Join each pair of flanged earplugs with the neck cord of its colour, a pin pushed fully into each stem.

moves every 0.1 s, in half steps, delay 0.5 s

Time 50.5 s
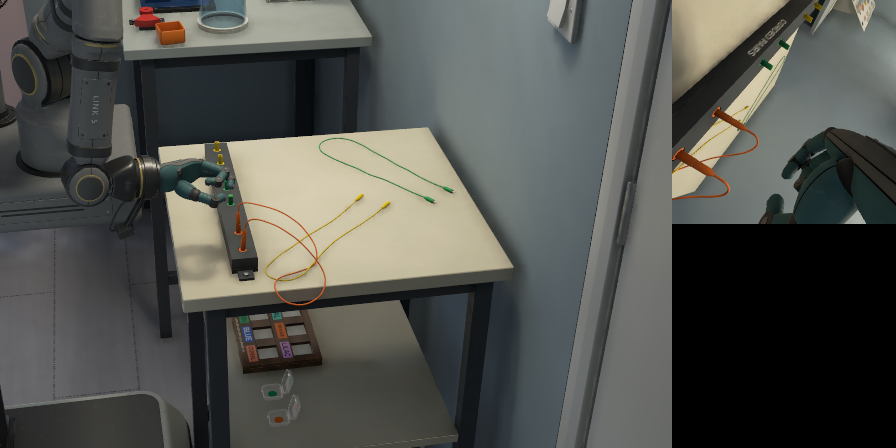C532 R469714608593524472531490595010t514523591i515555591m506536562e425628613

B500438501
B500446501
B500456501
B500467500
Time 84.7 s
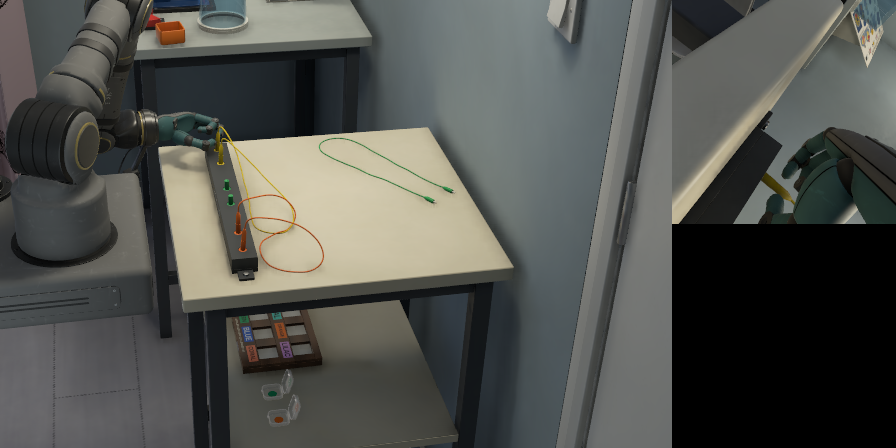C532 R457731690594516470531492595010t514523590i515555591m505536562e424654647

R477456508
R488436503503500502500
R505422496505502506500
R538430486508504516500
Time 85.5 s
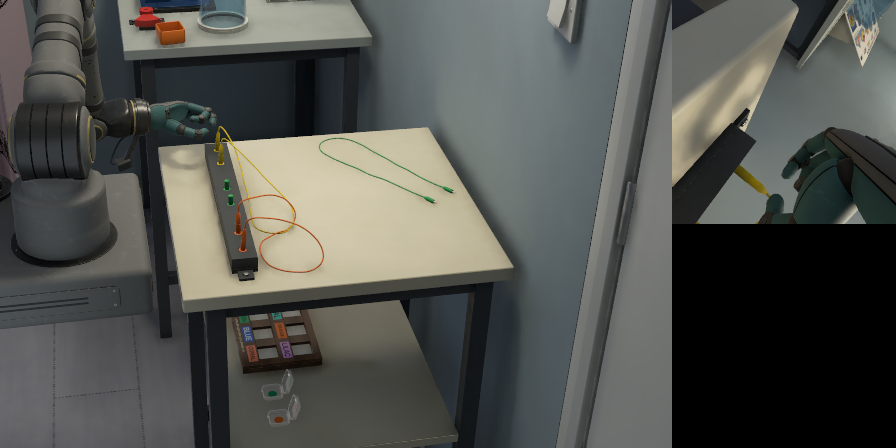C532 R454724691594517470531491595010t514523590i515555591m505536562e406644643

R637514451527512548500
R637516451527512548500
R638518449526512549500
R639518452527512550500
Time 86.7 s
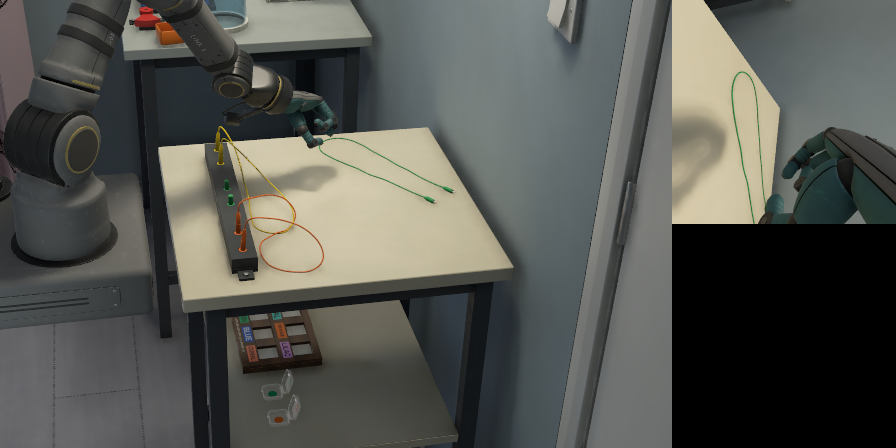C532 R507724673554581475556488582010t514523590i515555591m505536562e433630623

R603518463522508537500
R572514474516506525500
hold
hold
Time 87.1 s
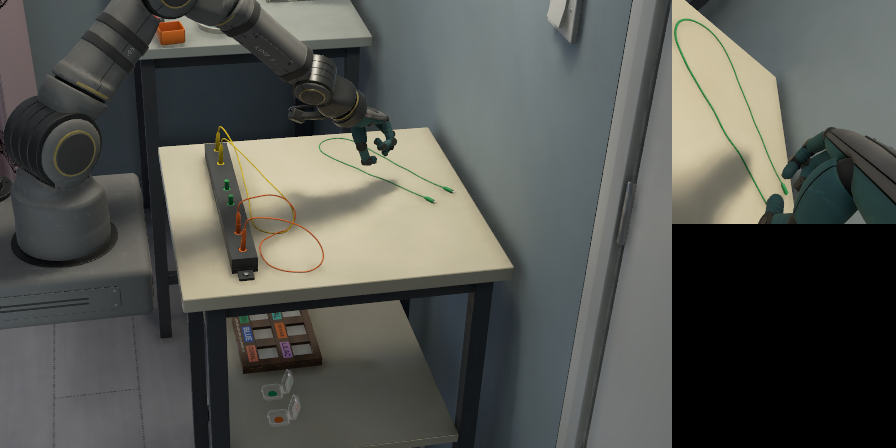C532 R533729664523596487565494575010t514523590i515555591m505536562e451641621

hold
R500498500
hold
R501502498
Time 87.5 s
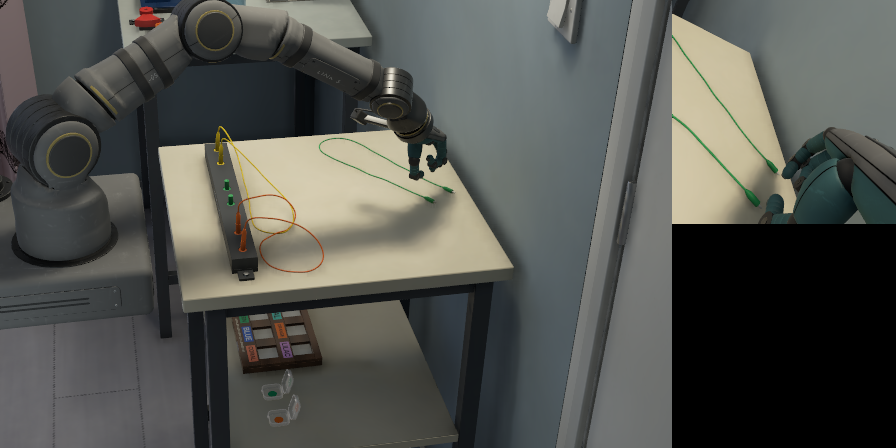C532 R548732659503600497569500572010t514523590i515555591m505536562e461653619

R500514500
R499530502
R498546503500502500500
R499554504
R498550503
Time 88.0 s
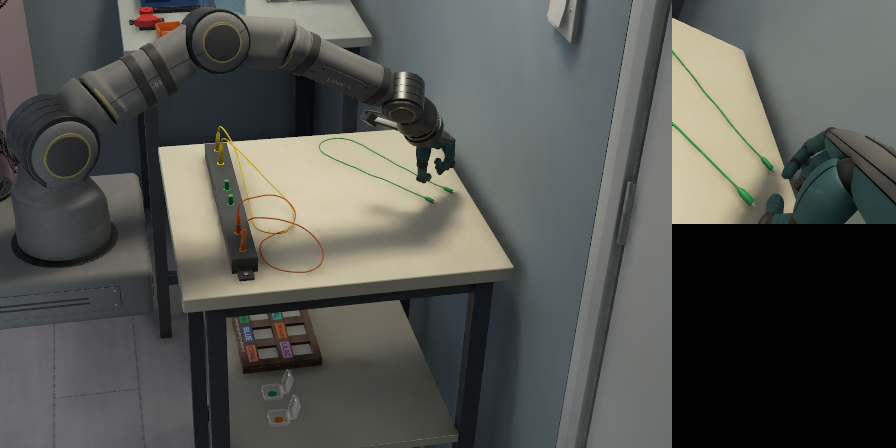C532 R549732659502600499570500571010t514523590i515555591m505536562e463656619

R499538502
R498526499
R500518500
R501510498
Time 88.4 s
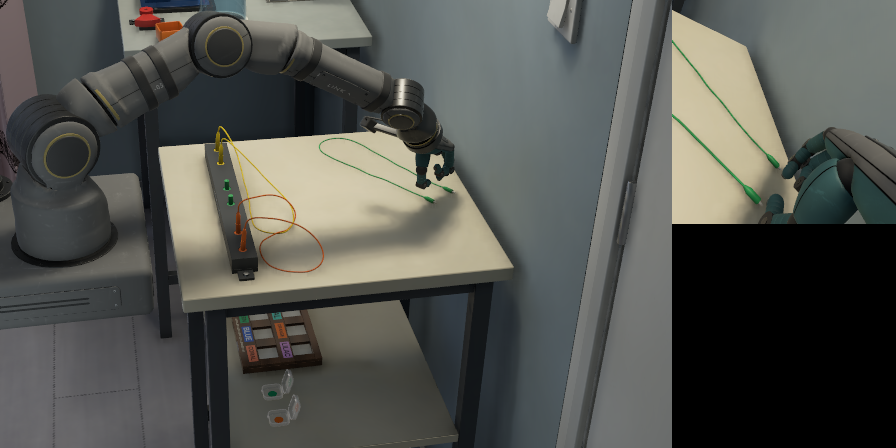C532 R549737659502600499570500571010t514523590i515555591m505536562e464659619

hold
hold
Rt500503500i500498501
Rt500505500i500496501
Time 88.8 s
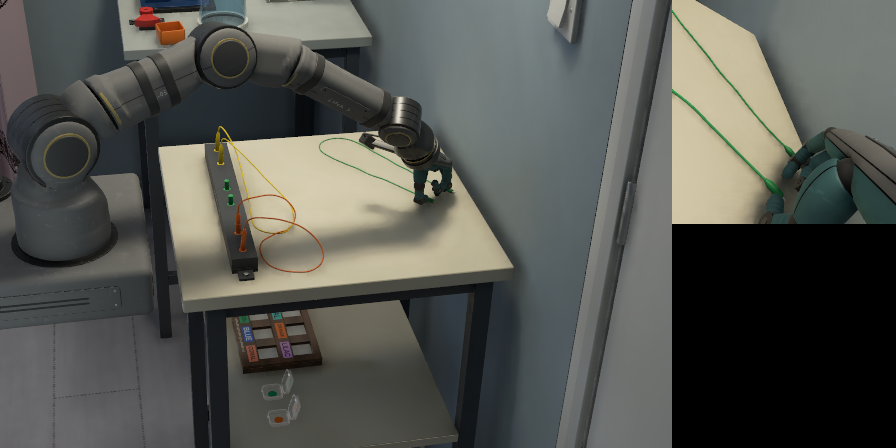C532 R549744659502600499571500571010t514523590i515555591m505536562e465662619

hold
Ri500496500
Rt500502500i500495500
hold
Rt500501500i500496501
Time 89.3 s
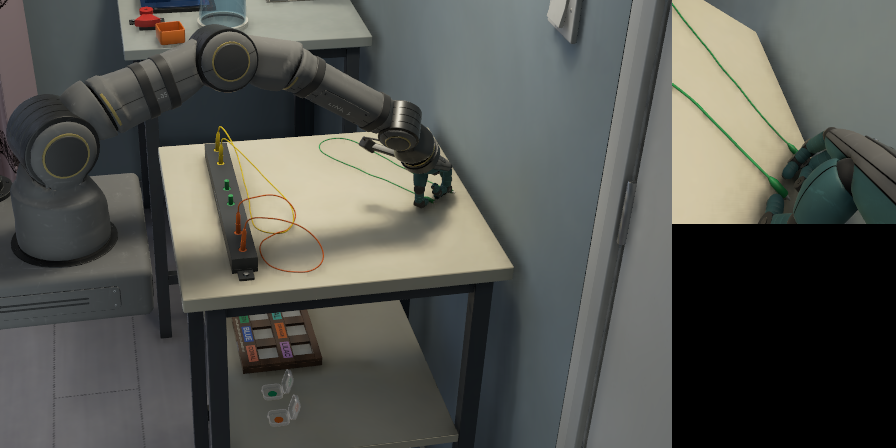C532 R549744659502600499571499571009t514524590i515554591m505536562e465662619

Rt500502500i500496501
Rt500503500i500496500
Rt500504500i501496500
Rt500502499i500498499
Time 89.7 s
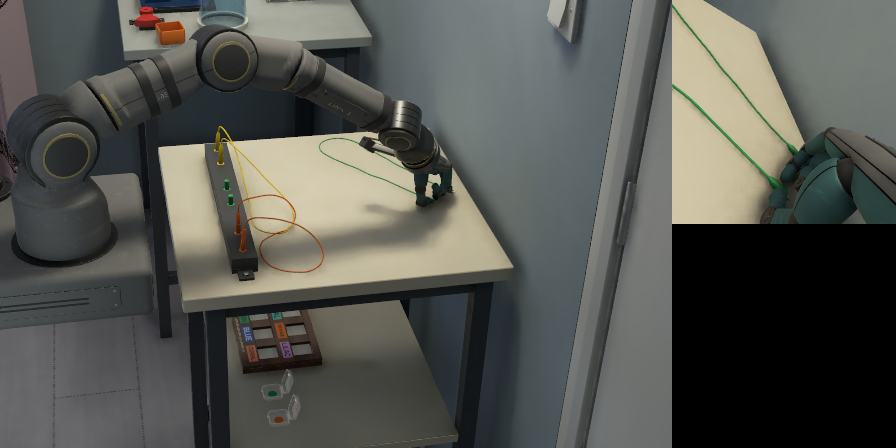C532 R549745660502600499571499571003t515528590i515550591m505536562e465662619

Rt501507496i501493496m500500498
Rt502512492i503488492m500500497
Rt502513491i503487491
Rt502514492i503486491m500500497
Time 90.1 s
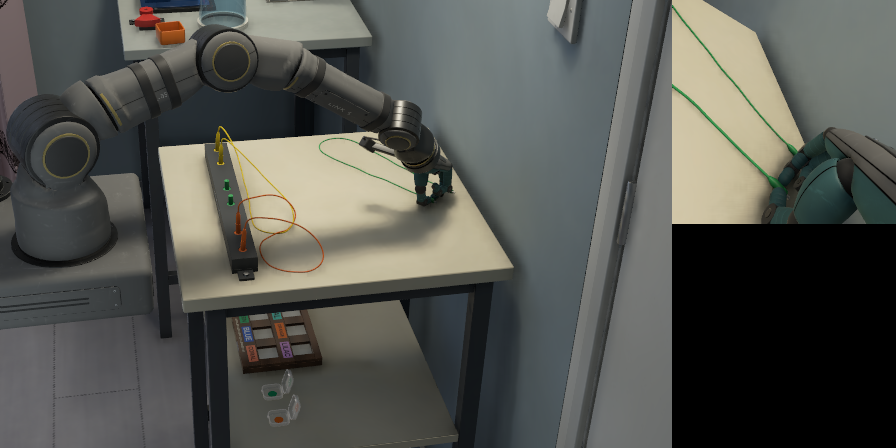C532 R549744660502600499571499571000t514530591i516546591m505536562e465662619

Rt502513493m500500497
hold
Rm500500497
hold
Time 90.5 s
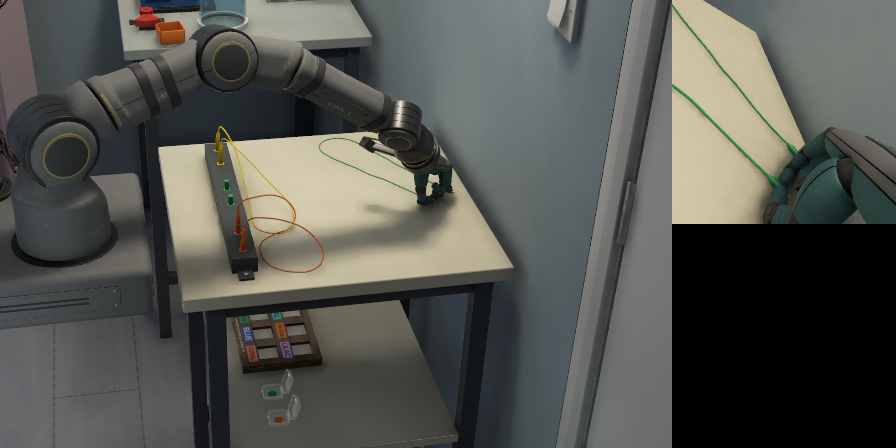C532 R549744660502600499571499571000t515531590i516545591m505536561e465662619

hold
Rm500500498
R498502499499500502500e508498483
Re514496468
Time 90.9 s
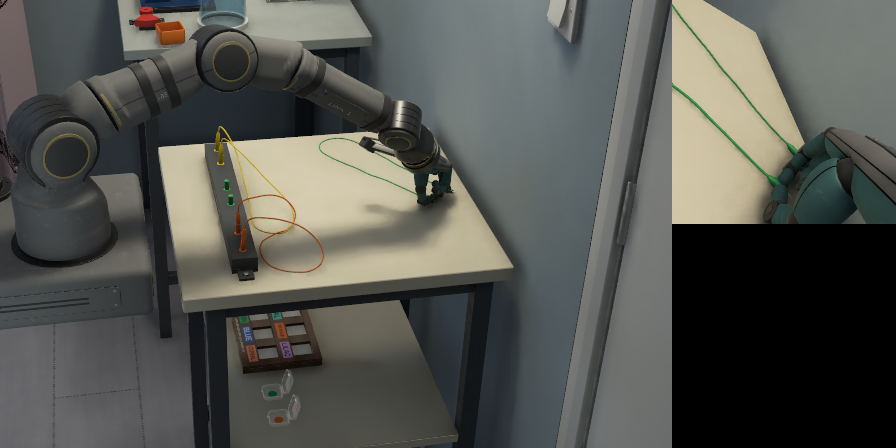C532 R549744659502600499571499571000t515532589i516545591m505536557e465662619

Rm500501499e520496457
Re519498454
Re516500455
Re517504458
Re516508459
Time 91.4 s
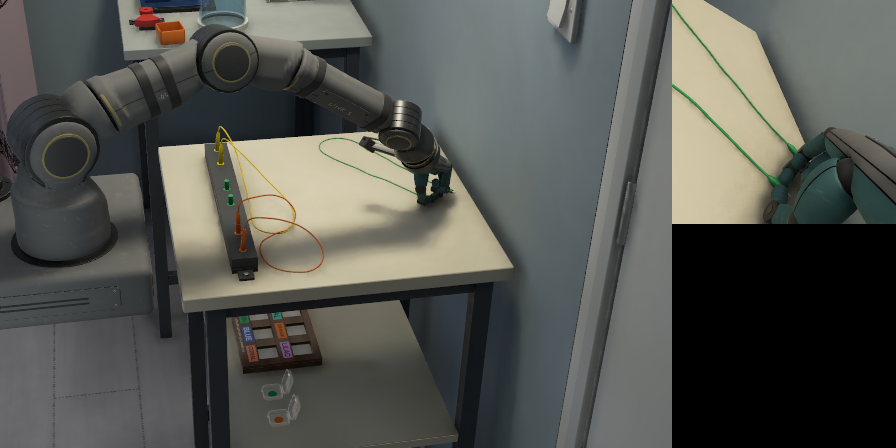C532 R549744659502600499571500571000t515532589i516545591m505536554e465662618

Re514510461
Re513512462
Re514516461
Re513518462
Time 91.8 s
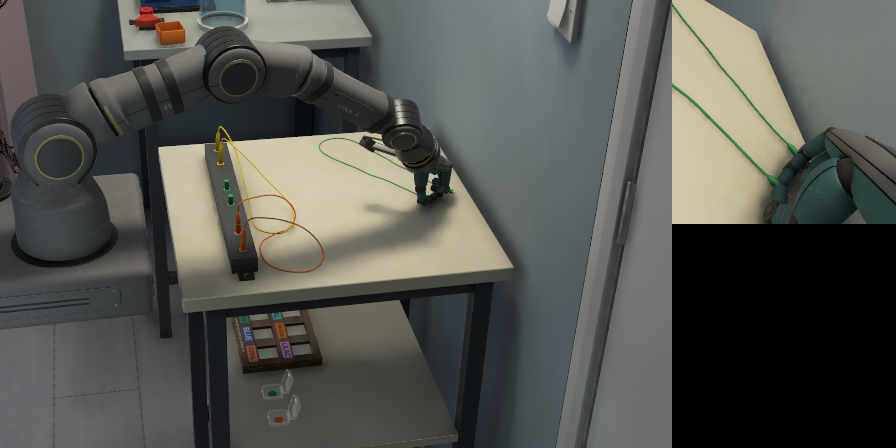C532 R549744659501600498571500571000t515532589i516545591m505537553e469662610

Re513522460
Re513526462
Re513532460
R498498499
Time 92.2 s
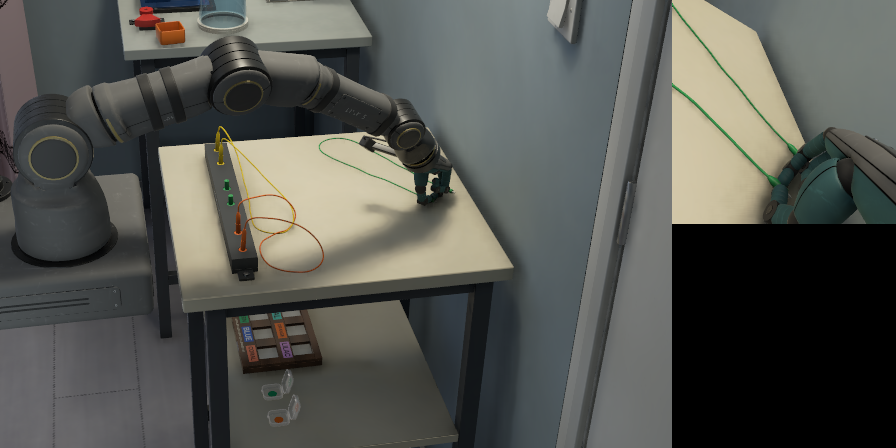C532 R549744660501600498571500571000t515532589i516545591m505537553e472663603

R500492497
R498478499e499496484
R498460499503502500500e496480485
R489444502508506499500
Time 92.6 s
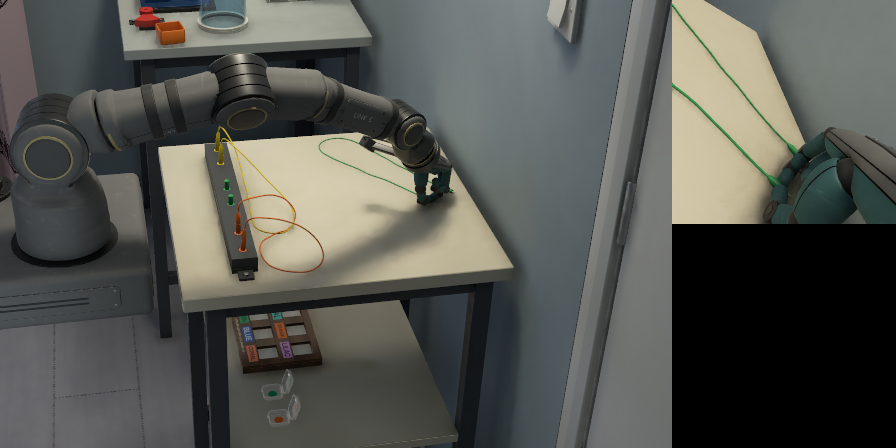C532 R549744660501600498571500571000t515532589i516545591m505537553e473666599

R472434504517514498500
R449434512528522496500
R425444513541532496500
R407456517551536496500
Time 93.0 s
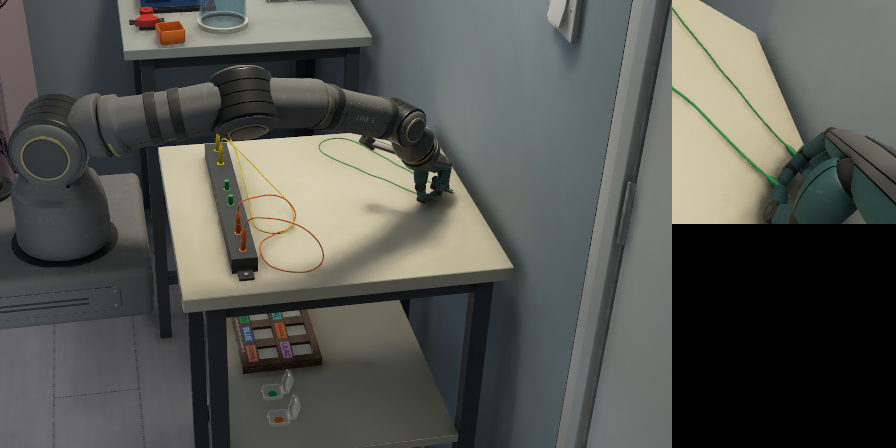C532 R549743660501600498571500571000t515532590i516545592m505537553e474668595

R404462515552540497500
R408460513555540496500
R410456513556544495500
R406456512559546492500
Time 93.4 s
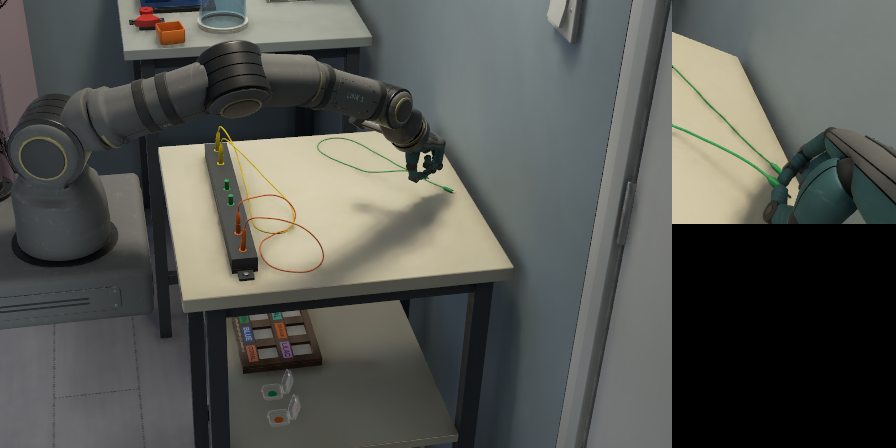C532 R542731662504599512578489562000t515532590i516545591m505537553e469652591

R400460513559550492500
R396464512559550492500
R393468512560548493500
R394472511560548493500i503486489
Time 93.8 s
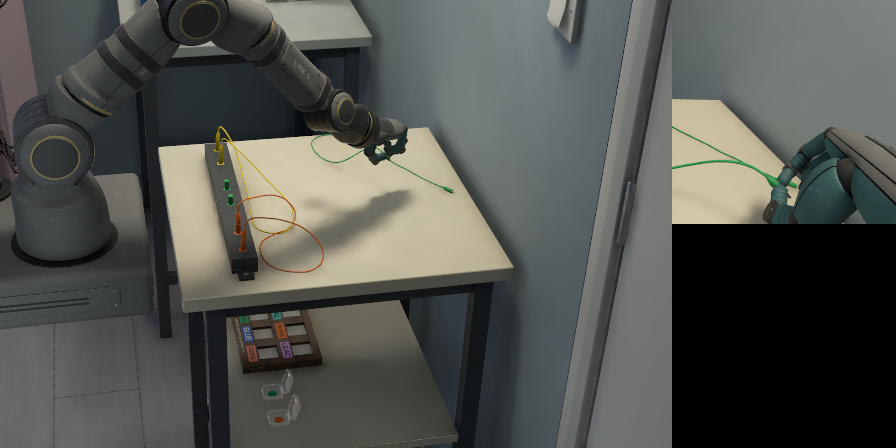C532 R526725666512590541589472536000t515531590i516545592m505537553e453634606

R393476509560548493500
R392478507559548492500
R392484501559548492500
R392490494560546493500
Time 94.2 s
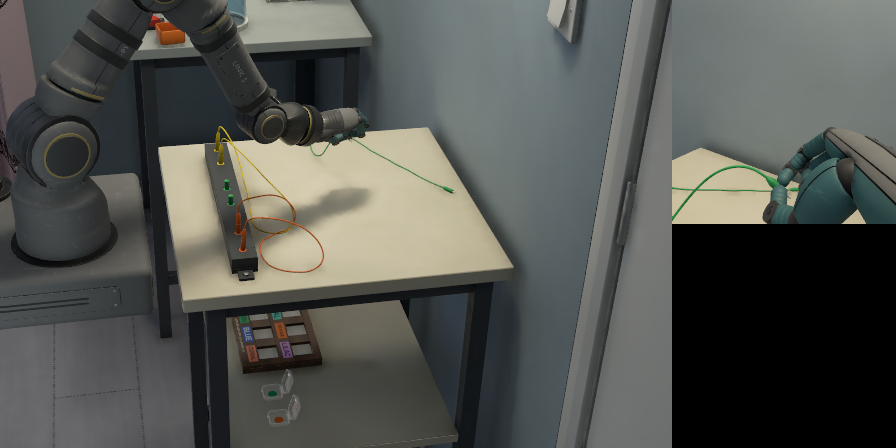C532 R512718668529574561592462503000t515531590i516545592m505537553e444629610

R393498482560546493500
R393506472560546493500
R397518460559546494500e482556577
R403526452556544495500e464554578
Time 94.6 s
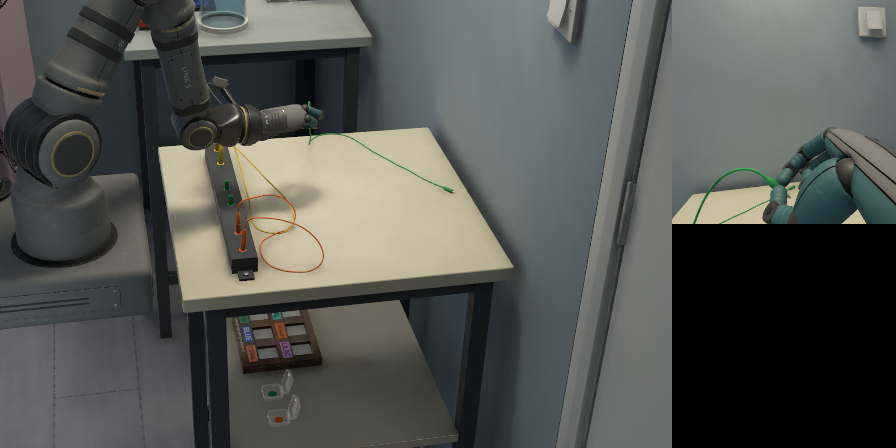C532 R493711669553545572585465460000t515531590i516545592m505537553e438629618

R419528451549538494500e454546568
R437526457538530496500e459538552
R463518472524520498500e474524531
hold
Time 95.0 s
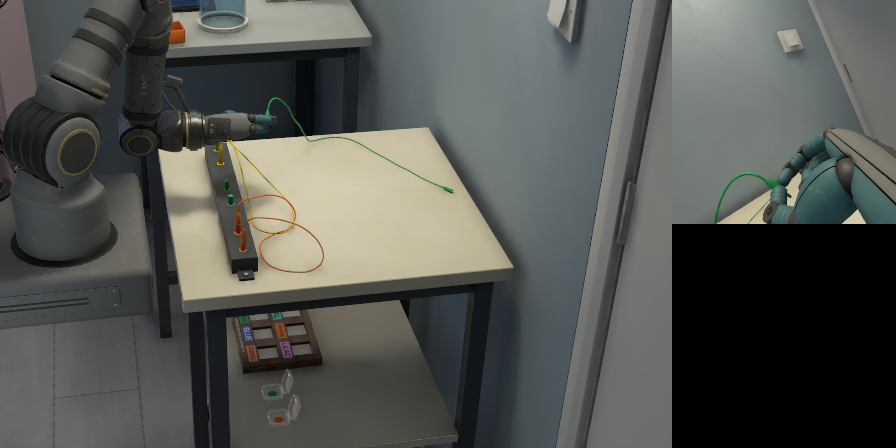C532 R476710665573517566568481429000t515531590i516544591m505537553e437636629

hold
hold
hold
hold
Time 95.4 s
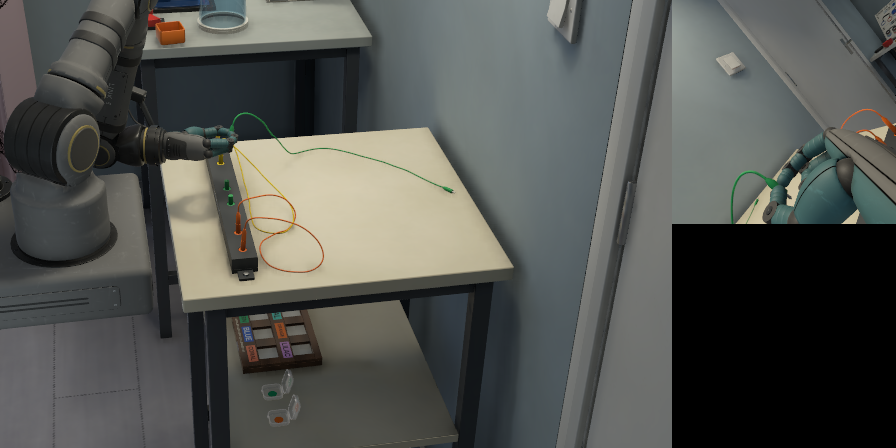C532 R465713657584501555555497416000t515531590i516544591m505537553e431642637

hold
hold
R503502500i503487491
hold
R503502500
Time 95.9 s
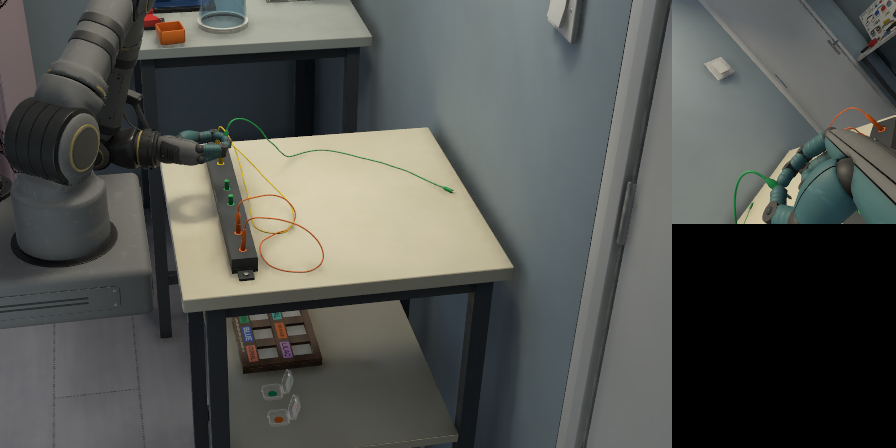C532 R464714656585500552552500415000t515531590i516544591m505537553e430643639

hold
hold
R501526498497500498500t503517489i504485489e484524521
R501552498493500492500t504522484i505481484e468550543
R501574498490500490500e452572557
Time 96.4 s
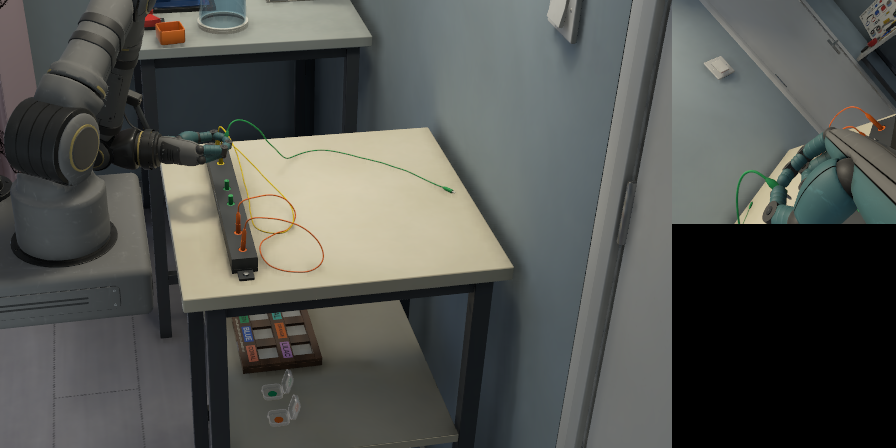C532 R464714657585500552552500415000t515531590i516544591m505537553e430643639

R503574500490500490500t504523483i505480483e448576553
R502560497e454560538
R502540497e468540523
R501520498498500499500t503522484i505479482e482520511
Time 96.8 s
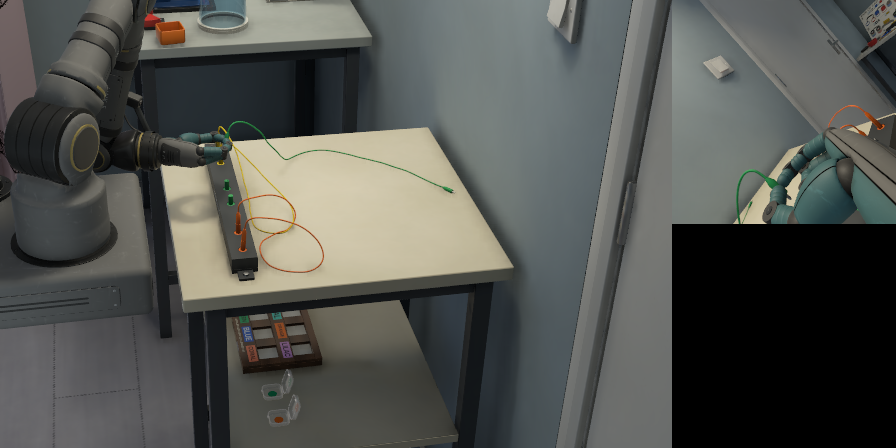C532 R464716657585500552552499415000t515531591i516544591m505537553e429644639

hold
hold
hold
hold
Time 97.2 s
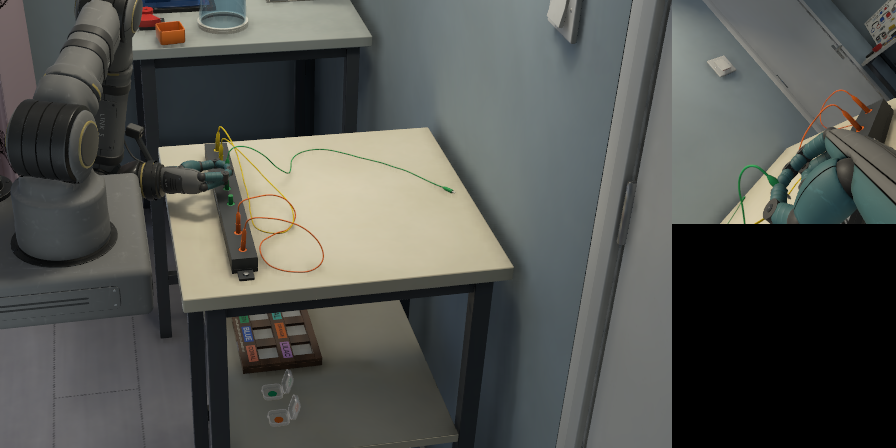C532 R464729657585497552552492415000t516532590i516544591m505537553e420658649

hold
hold
R502498497
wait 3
R498500499496500499500
R497502500493500500500e483502502
R497504500493500500500e479506504
R500504500e475500504
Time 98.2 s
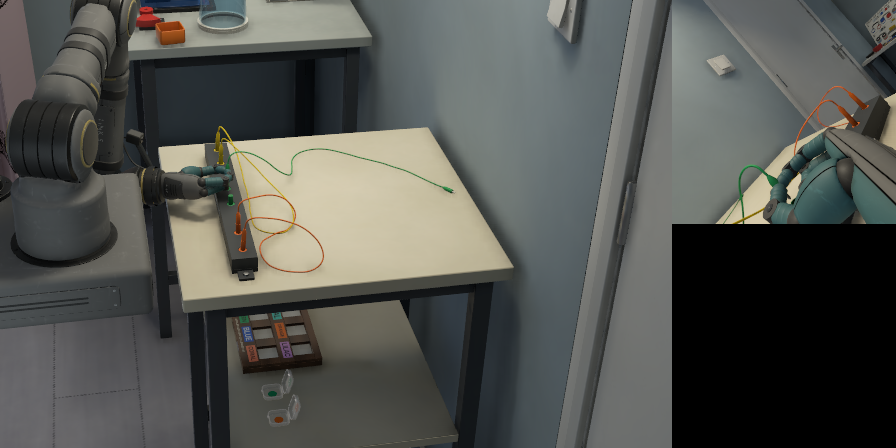C532 R464730657585497552552491415000t515532590i516544592m505537553e419659650

R504504498
R505504496
R504504498
R503506500
R503508500
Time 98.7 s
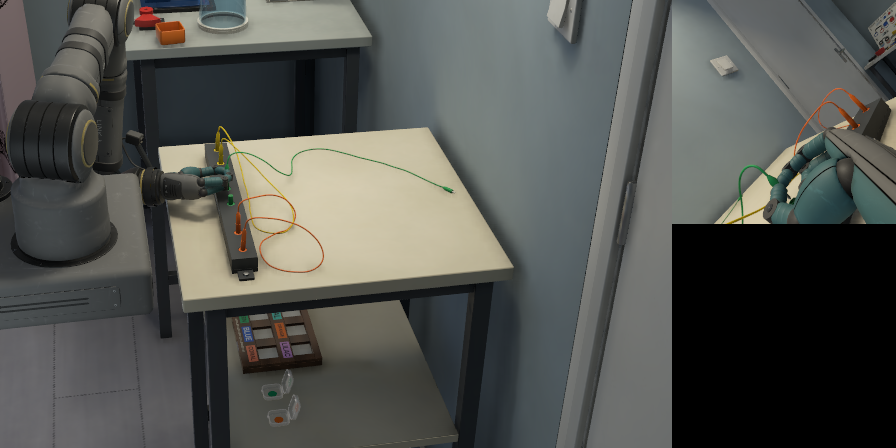C532 R464730657585499552552488415000t515532590i516544592m505537553e416659650

R504510498
hold
hold
hold
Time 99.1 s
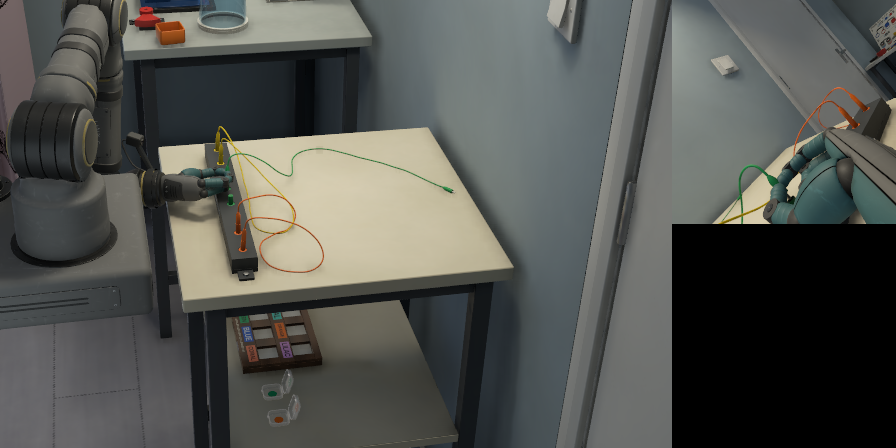C532 R464731657585499552552488415000t515532590i516544592m505537553e415660650

hold
R501506498504500501500
R502510497507500500500
R502514497
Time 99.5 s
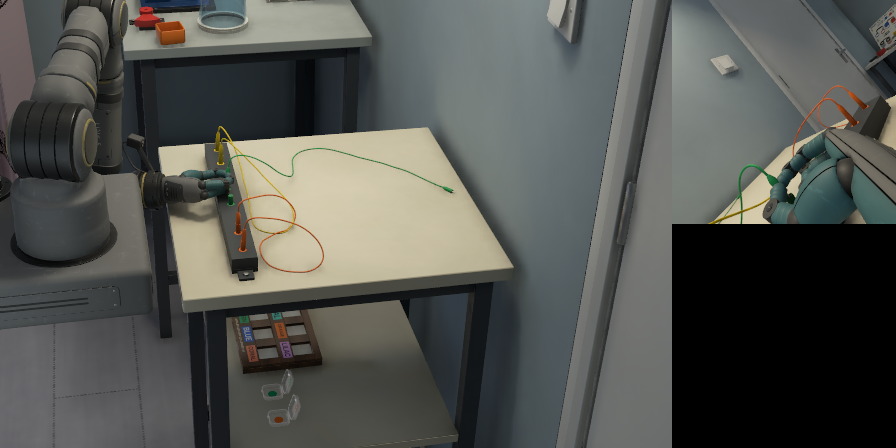C532 R465732657585499552552488415000t516532590i516544592m505537553e416661651

R502514497
R504512498
hold
Rt502523483
hold
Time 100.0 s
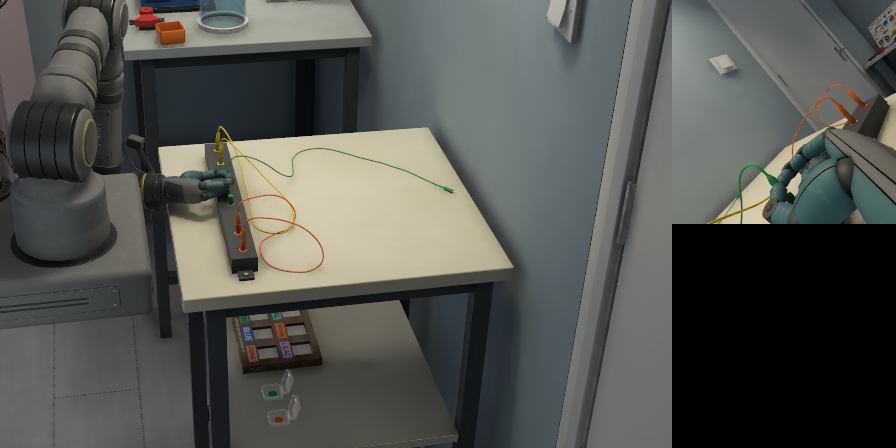C532 R465732657585498552552490415000t516532590i516544592m505537553e416661651

hold
R503502500
R503496500
R503492500
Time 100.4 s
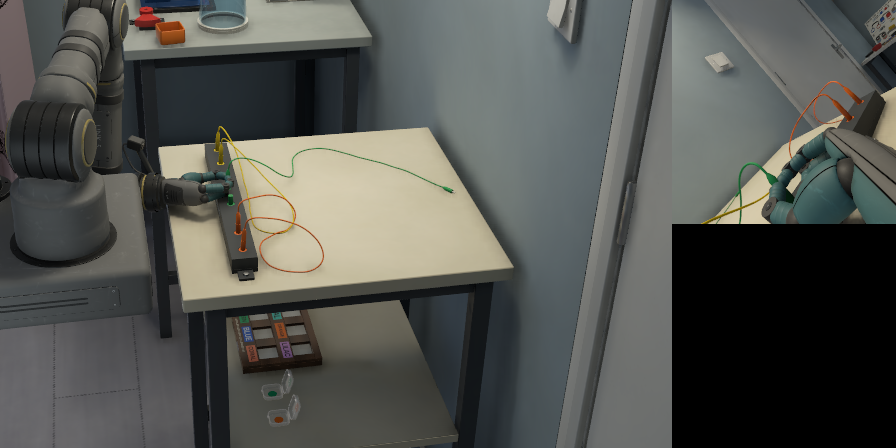C532 R465733657585498552552491415000t517532590i516544592m505537553e416661651

hold
R503496500
R504504498
hold
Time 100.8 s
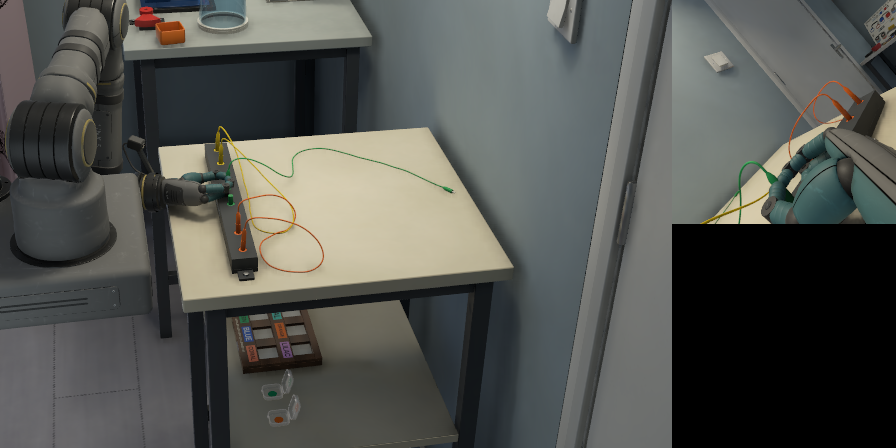C532 R465733656585498552552491415000t517533590i516544592m505537553e416661651

hold
hold
hold
Rt501513493i503488492
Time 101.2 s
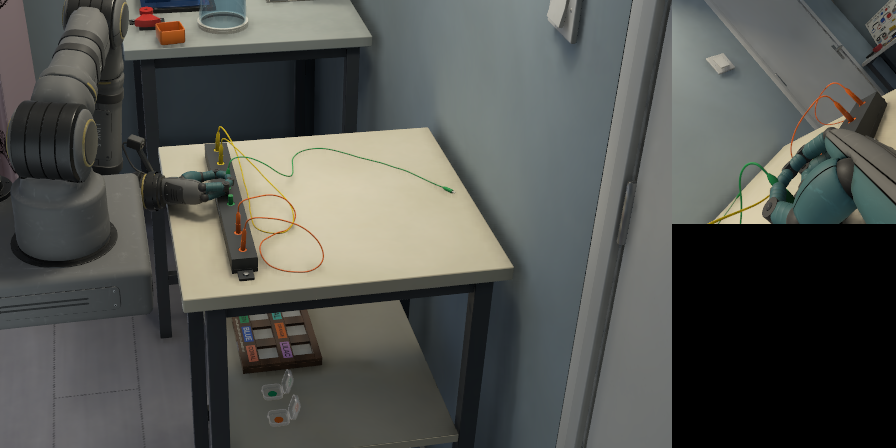C532 R465732657585498552552490415000t516533590i516544592m505537553e416661651

Rt501500500i500499500
Rt500499500i500501500
R503500500t500499500i500501500
Rt500498499i500502500
